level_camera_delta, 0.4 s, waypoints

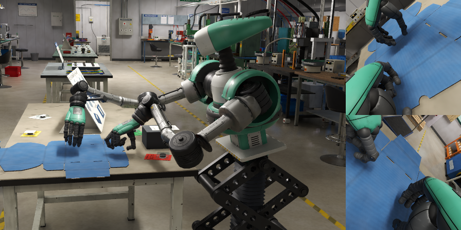R -360 452 1602, -13 99 -3, 22 0 -98, 30, tips 15 25 124, 21 69 125, 4 70 125, -12 71 122, -28 73 109. L -192 480 1592, -8 100 -2, 97 8 23, 29, tips 16 -16 107, 16 -77 107, 6 -44 74, -10 -40 66, -22 -39 60. Base. Camera 494, 1 20 98, 100 -3 0

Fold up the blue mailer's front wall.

R499508500500499500502t500499500i500501500m500501500r500500500l500500500 L500500500500500500499t500500500i500500500m500500500r500500499l500500500 B500500500
